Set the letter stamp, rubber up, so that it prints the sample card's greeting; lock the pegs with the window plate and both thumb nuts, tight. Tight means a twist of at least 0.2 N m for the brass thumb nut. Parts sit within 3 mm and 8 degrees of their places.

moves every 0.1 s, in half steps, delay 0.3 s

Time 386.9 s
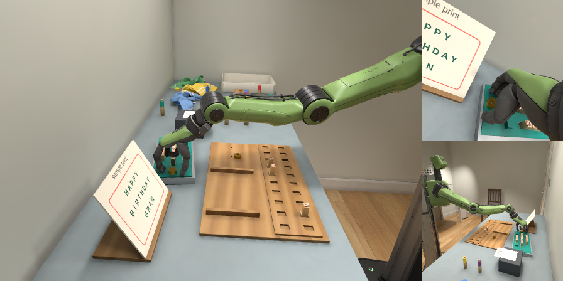C525 R472611435494600492403496524045t518515624i524574625m506576625r490540566e571566449

R497500500508486499500t498487503
R496500502515478497500t498484503i501510502m500508503
R498502499518476496500t498487501i500503500m500503501
R502504497518474499500
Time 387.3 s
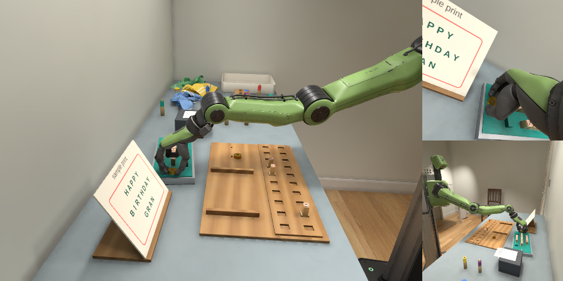C525 R472612434495600494402497522026t516528623i523569625m506570624r490540565e571566449

R502506497518474499500
R501506498518474499500
R500506497519474502500t498498500
R501506496516478502500t498500500
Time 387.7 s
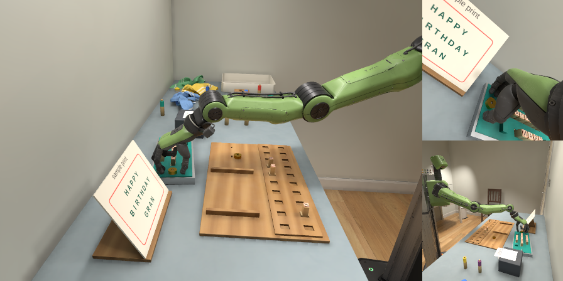C525 R472611435497600506400497504044t515516625i524574625m506575626r490540566e570563448

R501506498509488502500t498501500
Rt498502500
Rt499503500
Rt499504500
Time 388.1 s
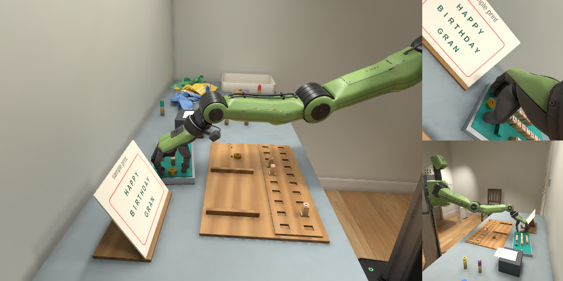C525 R472611434495598517401497487045t515514625i524574625m506575626r490540566e570563447

Rt500504500
Rt500505500
Rt501506500i500495500m500494500
Rt501506500
Rt501506500i500495500m500494500
Rt501507500i500495500m500494500
Ri500495500m500494500
